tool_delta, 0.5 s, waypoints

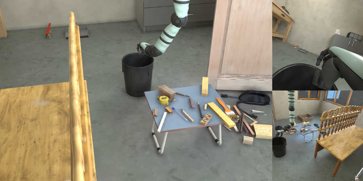R 3 1001 2039, -39 80 46, -11 -53 84, 5, tips 15 32 109, 22 60 110, 5 43 74, -11 40 66, -27 38 59. Base. Camera 1330, -1 55 84, 100 2 0

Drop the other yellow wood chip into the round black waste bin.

R499498499500500500501t500500500i500500500m500500500r500500500l500500500 B504588411
